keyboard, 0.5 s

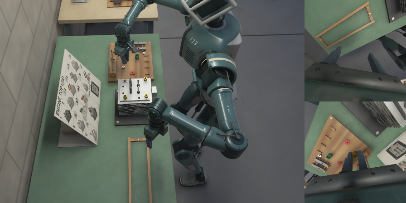R -136 1254 1270, 0 100 1, -56 1 -83, 16. L 26 1170 727, 0 100 1, 61 -1 79, 82. Base. Camera 1382, 1 79 62, 100 -1 0

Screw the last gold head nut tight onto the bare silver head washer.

R> d3 r30 s73 q49 x7
